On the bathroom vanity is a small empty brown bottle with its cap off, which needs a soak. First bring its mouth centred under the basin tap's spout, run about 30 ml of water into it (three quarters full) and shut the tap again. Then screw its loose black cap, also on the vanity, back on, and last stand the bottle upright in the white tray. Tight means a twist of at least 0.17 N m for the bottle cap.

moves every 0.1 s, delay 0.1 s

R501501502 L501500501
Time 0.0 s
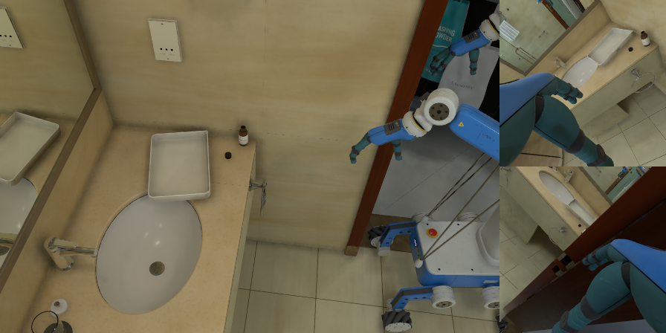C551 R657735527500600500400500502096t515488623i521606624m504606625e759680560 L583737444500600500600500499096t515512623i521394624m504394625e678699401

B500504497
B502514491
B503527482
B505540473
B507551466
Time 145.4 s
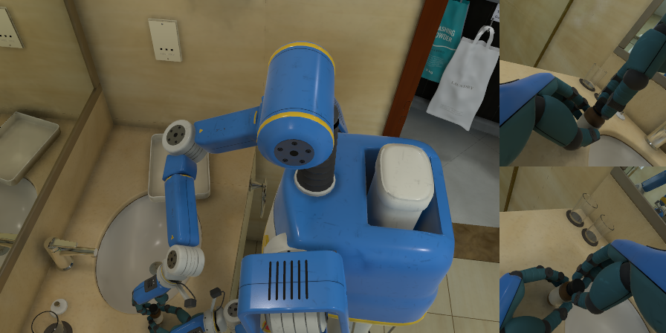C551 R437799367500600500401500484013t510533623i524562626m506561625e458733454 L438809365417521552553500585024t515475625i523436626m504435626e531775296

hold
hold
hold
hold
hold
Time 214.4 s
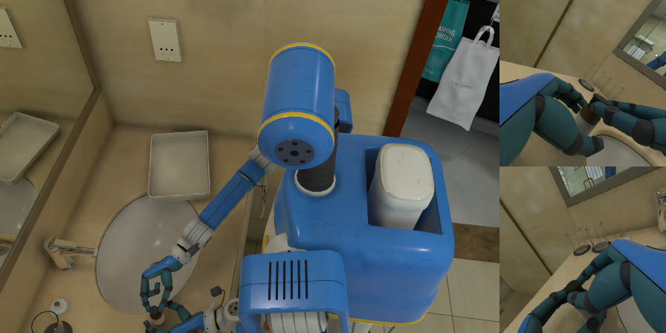C551 R437800368498542409400499502007t516531624i515561625m506545563e514772475 L438809366417521552553501585052t515487624i521420625m504419625e532776298

hold
hold
Ri504477490
hold
hold
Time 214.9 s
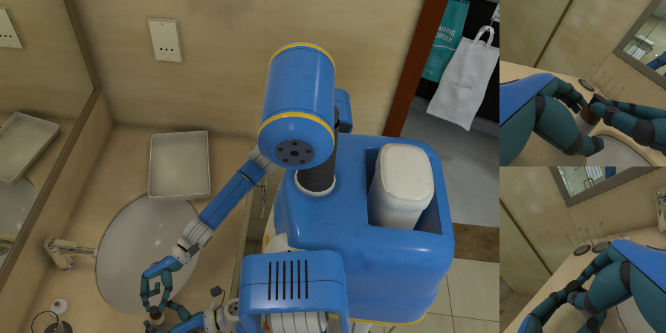C551 R437800368498542409400499502007t515531624i515561625m506545563e514772475 L438809366417521552553501585052t515487624i521420625m504419625e532776298

hold
hold
hold
hold
hold
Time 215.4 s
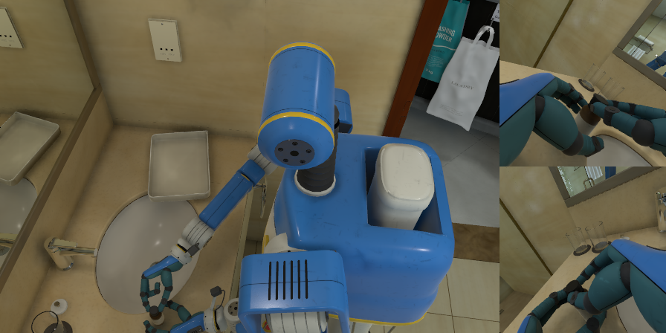C551 R437800368498542409400499502007t515531624i516561625m506545563e514772475 L438809366417521552553501585052t515487624i521420625m504419625e532776298

hold
hold
hold
hold
hold
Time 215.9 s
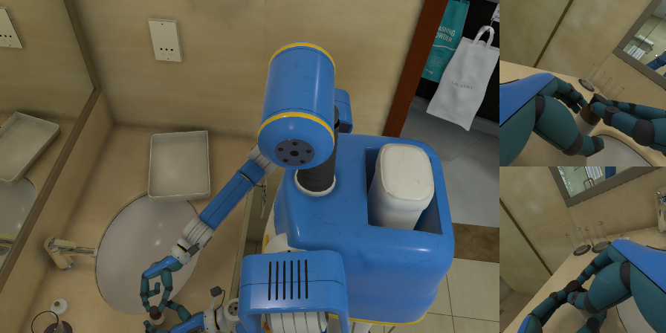C551 R437800368498542409400499502007t515531624i516561625m506545563e514772475 L438809366417521552553501585052t515487624i521420625m504419625e532776298

Lt500495500i500505500m500504500
Rt503521493i504478491 Lt500488500i500512500m500512500
Rt502520493 Lt500488500i500512500
Ri503479492 Lt500489500i500512500m500512500
Rt502519494i501480492 Lt500490500i500511500m500512500
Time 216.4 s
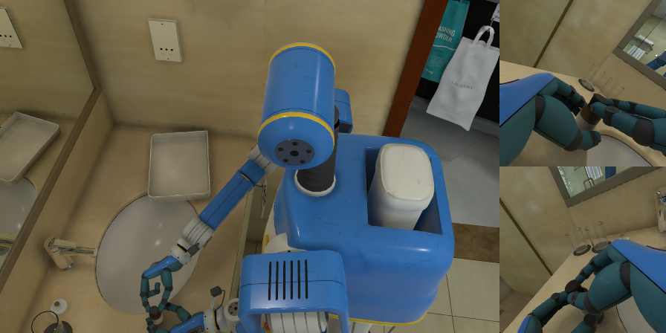C551 R437800368498542409400499502007t515531624i518561626m506545563e514772475 L438809366417521552553501585031t515476624i521430625m504430625e532776298

Rt503519494 Lt500498500i500501500m500504500
Lt501494498i500504498m500499499
Ri503481493 Lt501485496i499508497m500500498
Lt502480494i499512496m500504497
Lt502482495
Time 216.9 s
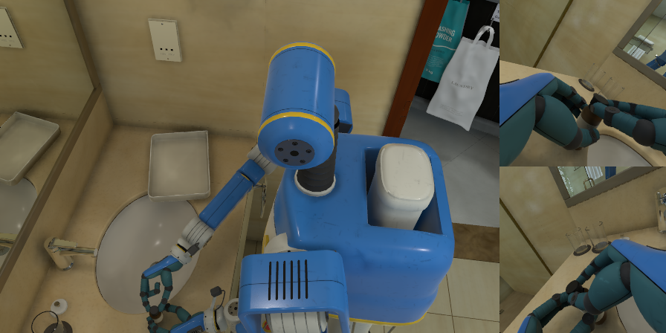C551 R437800368498542409400499502008t514530624i515561625m506545563e514771476 L438809366417521552553501585027t515474624i521432625m504432625e532776298

Lt502481495i500515496m500508498
Lm500507498
hold
Li499514496
hold
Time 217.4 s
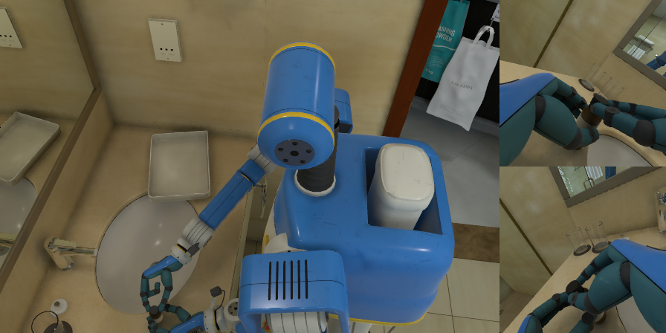C551 R437800368498542409400499502008t514530624i515561625m506545563e514771476 L438809366417521552553501585025t515474624i522433625m504433625e532776298

hold
hold
hold
hold
hold
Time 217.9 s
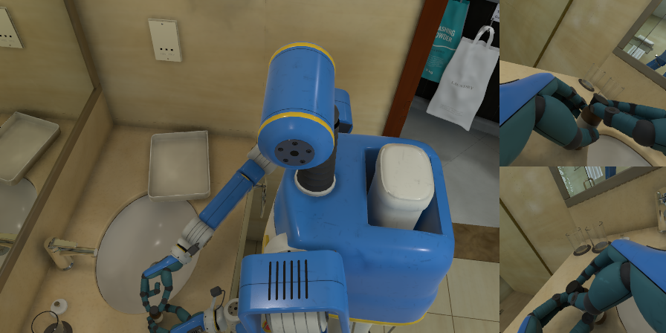C551 R437800368498542409400499502008t514530624i515561625m506545563e514771476 L438809366417521552553501585025t515474624i521433625m504433625e532776298

hold
Rt505519494
hold
Rt503512497i502489497
Rt500502500i500498500
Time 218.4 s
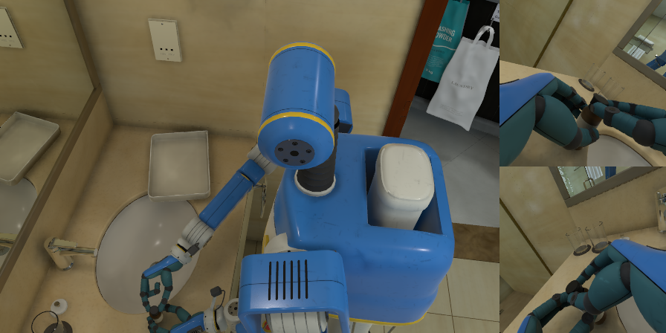C551 R437800368498542409400499502008t515530624i515561625m506545563e514771476 L438809366417521552553501585025t515474624i521433625m504433625e532776298

R501499500500500499500t500498500i500502500
Rt500496500i500503500
R501496502501499500500t500493499i500508499m500500502
R501488504503499500500t501482499i500519499m500498504
R500483505506499501500t501486500i500516500m500499507
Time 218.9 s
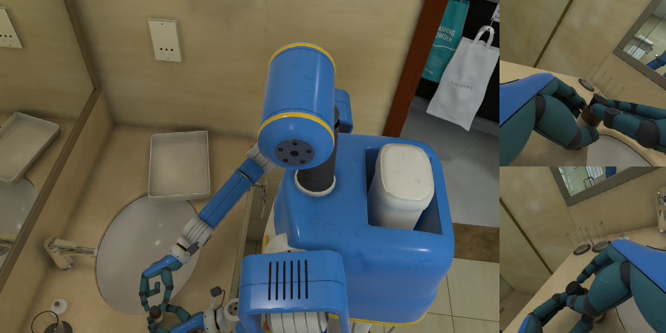C551 R437799369499543409400499501017t514524624i515567626m506545564e513771476 L438809366417521552553501585025t514474624i521434625m504433625e532776298

R500486503512499501500t501491500i500510500m500500506
R500492500516499501500m500500506 L501498500499500499500
R500494497518498501500m500500505 L501498500497500498500
R501494497518498501500 L500497500494500497500
R501495497518498501500e473490496 L500496500493500497500
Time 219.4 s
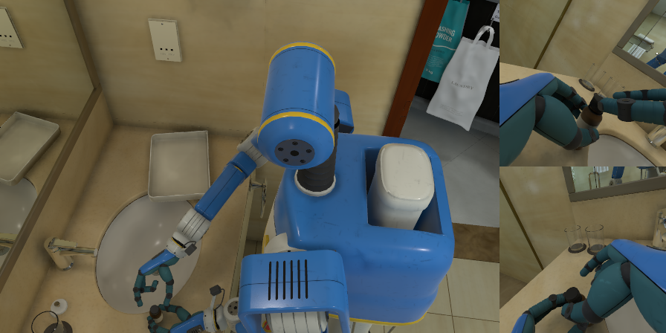C551 R437795370500563423400498498034t515513624i515581625m506543573e506767479 L438809366417524551553502585025t514474624i521434625m504433625e532776298

R501495497518498500500 L500496500493500497500
R500495497518498500500 L500497501494500497500
R500495496518498501500 L500497501495500498500
R501495496518498501500 L501498500
R501495496519498501500
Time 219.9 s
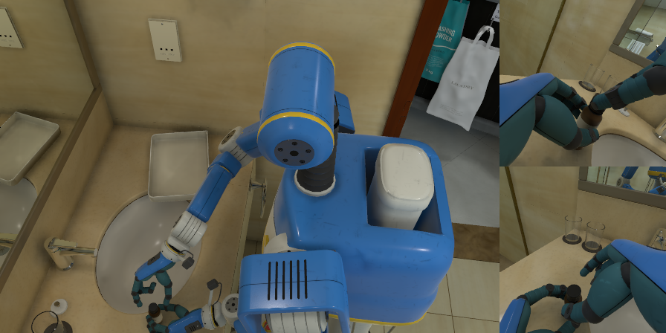C551 R437794369501585447400498494035t515513624i515581625m506543574e493763475 L437808366419533548553509584025t514474624i521434625m504433625e533776298

R501496496518498501500
R500496496518498501500
R500496496518498501500e473487477
R501496496518498500500
R501496496517498500500
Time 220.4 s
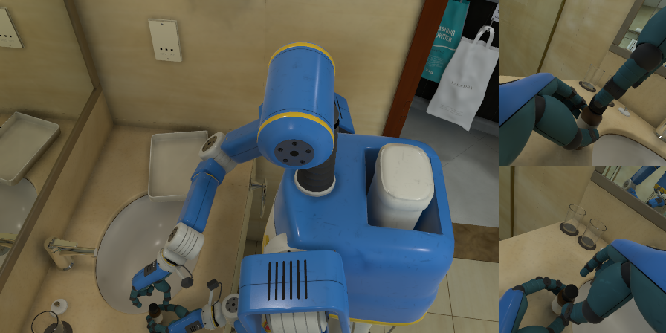C551 R437793368501597477401499490035t515513624i515581625m506543574e480758464 L437808366419533548553509584025t514474624i521434625m504433625e533776298

R501497497515499501500
R501497497512499501500
R501497498509499501500
Lt503481494
R501499501501500500500
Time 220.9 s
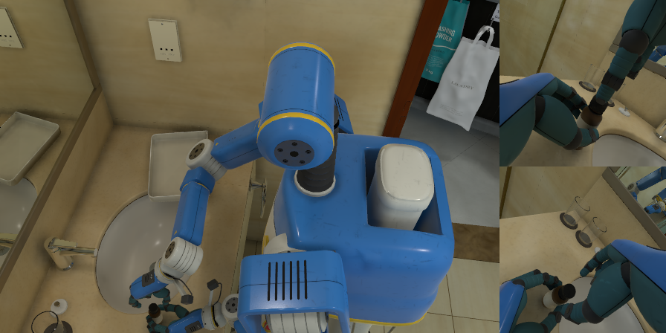C551 R437792367500600500401500488035t515513624i515581625m506543574e472753454 L437808366419533548553509584025t514474624i521434625m504433625e533776298

hold
R501499501
hold
hold
hold
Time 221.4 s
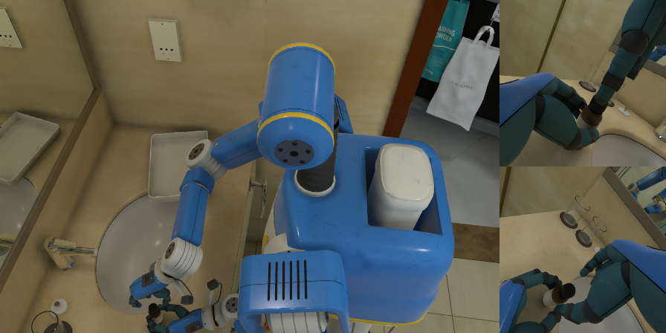C551 R437792367500600500401500488035t515513624i515581625m506543574e471753454 L437808366419533548553509584025t515474624i521434625m504433625e533776298

hold
Rt500500501i500501500m500500501
Rt500495501i501507501m499501511
Rt500486501i504513501m498514535
Rt500479499i506521499m499537547
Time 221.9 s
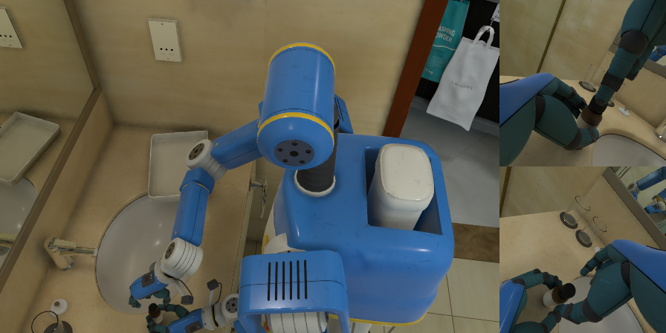C551 R437792367500600500401500488039t515510625i516585626m506543581e471753454 L437808366419533548553509584025t515474624i521434625m504433625e533776298

Rt500480498i506515499m501558538
Ri505511498m502545517
Ri503505499m501528502
Rm500513499
hold
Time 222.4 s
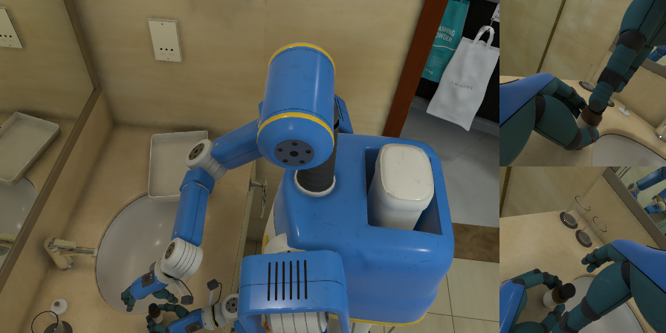C551 R437792367500600500401500488096t515488623i523605624m506601625e471753454 L437808366419533548553509584025t515474624i521434625m504433625e533776298

R501500500t500512501i500489501m500487500
R501502500m500487500
R501504500t500515501i500487500m500488500
R501504500t500512500i500489500m500488500
R501504500t500513500i500488500m500488500
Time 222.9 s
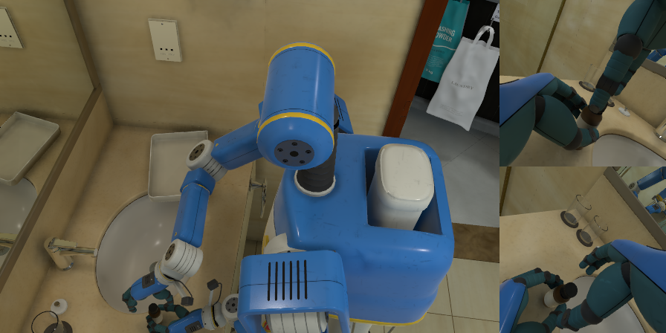C551 R437794367500600500401500488076t515502624i524592625m506592625e472754454 L437808366419533548553509584025t515474624i521434625m504433625e533776298

R501504500t500513500i500488500m500488500
R501504501t500512500i500489500m500488500
R501505501t500510500i500488500m500488500
R501505501t500509500i500488500m500488500
R501504500t500509500i500488500m500488500
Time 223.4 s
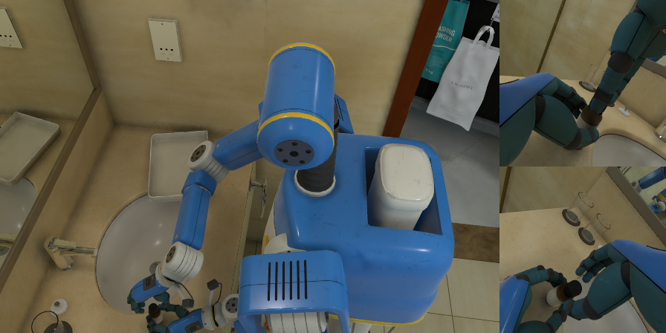C551 R437797367500600500401500488039t515519624i524574626m506572625e473755454 L437808366419533548553509584025t515474624i521434625m504433625e533776298

R501502500t500510500i500487500m500488500
Rt500510500i500494500m500495500
Rt500509500i500494500m500495500
Rt500503499i500497499m500499499
Rt501509496i499493497m500494497
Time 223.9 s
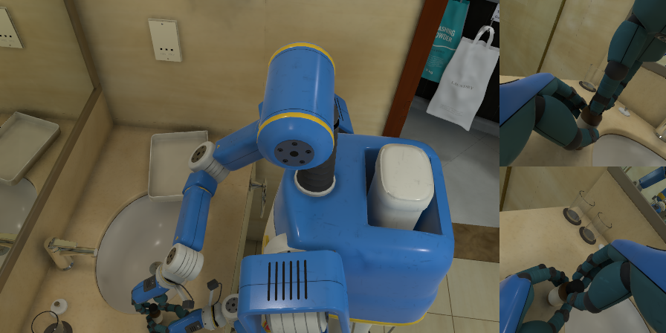C551 R437798367500600500401500488018t515529625i524563626m506561626e473755454 L437808366419533548553509584025t515474624i521434625m504433625e533776298

Rt501511496i498492497
R501499500
Rt502513496i498490497m500493498
hold
hold
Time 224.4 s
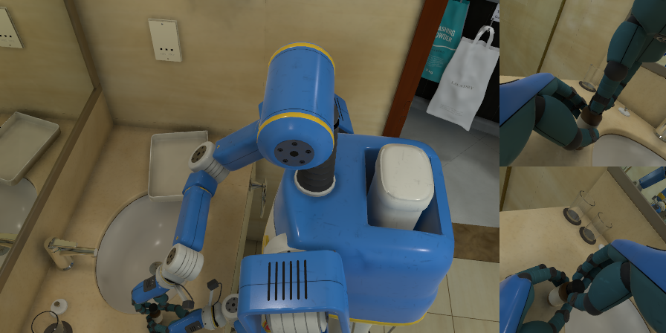C551 R437798367500600500401500488016t515530624i524561625m506559625e473755454 L437808366419533548553509584025t515474624i521434625m504433625e533776298

Rm500494498
hold
hold
hold
hold
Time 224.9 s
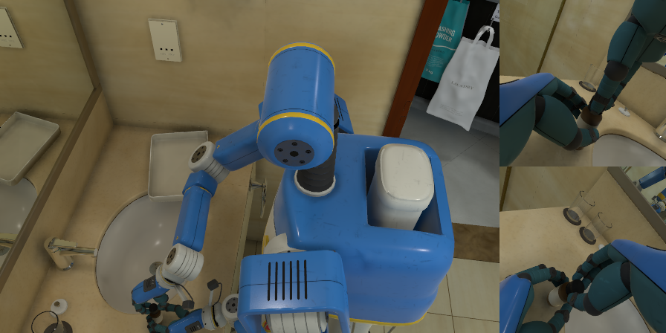C551 R437798367500600500401500488016t515529624i524561625m506559625e473755454 L437808366419533548553509584025t515474624i521434625m504433625e533776298

hold
hold
hold
R502499501
hold
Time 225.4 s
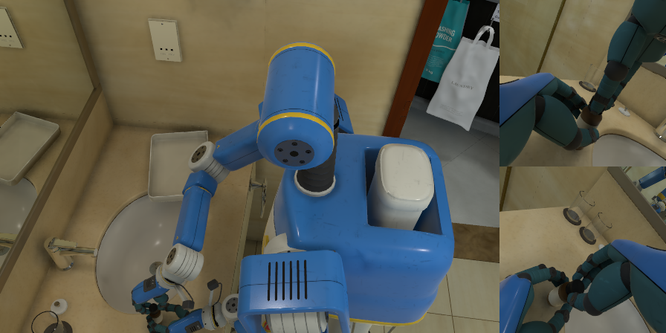C551 R437798367500600500401500488016t515529624i524561625m506559625e473755454 L437808366419533548553509584025t515474624i521434625m504433625e533776298

hold
R501498501
hold
hold
hold
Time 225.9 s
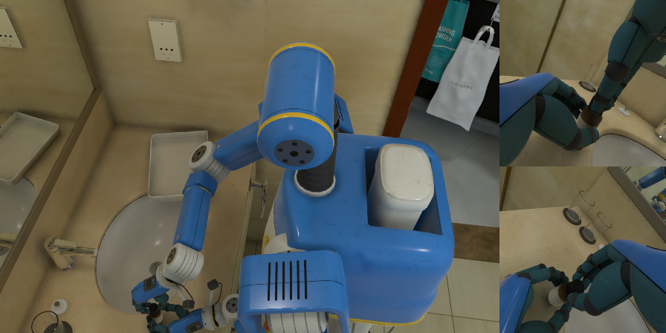C551 R437798367500600500401500488016t515529624i524561625m506559625e473755454 L437808366419533548553509584025t515474624i521434625m504434625e533776298

hold
hold
hold
hold
Lt502481495m501505499
